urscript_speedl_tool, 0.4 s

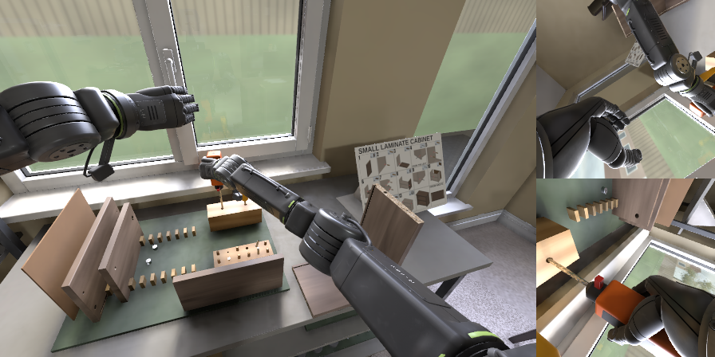R -170 400 641, 7 39 92, -99 12 2, 26, tips 13 11 105, 17 55 106, 4 43 100, -11 41 96, -24 48 90. L -183 141 432, -21 21 96, -98 0 -21, 40, tips 12 -13 104, 17 -66 106, 3 -66 105, -11 -66 102, -23 -68 92. Base. Head -16 34. Camera 1369, 0 56 83, 100 0 0

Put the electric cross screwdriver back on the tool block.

speedl(in_tool([-0.001, 0.000, -0.002, -0.01, -0.01, 0.01]), a=5) # right
rq_move(220) # right
set_thumb([0.000, 0.000, 0.000]) # right
set_index([0.000, 0.000, 0.000]) # right
set_middle([0.000, 0.000, 0.000]) # right
set_ring([0.000, 0.000, 0.000]) # right
set_little([0.000, 0.000, 0.000]) # right
speedl(in_tool([0.000, 0.000, -0.001, 0.00, 0.00, 0.00]), a=5) # left
rq_move(128) # left
set_thumb([0.000, 0.000, 0.000]) # left
set_index([0.000, 0.000, 0.000]) # left
set_middle([0.000, 0.000, 0.000]) # left
set_ring([0.000, 0.000, 0.000]) # left
set_little([0.000, 0.000, 0.000]) # left
set_base([0.000, 0.000, 0.000])
set_head([0.00, 0.00])
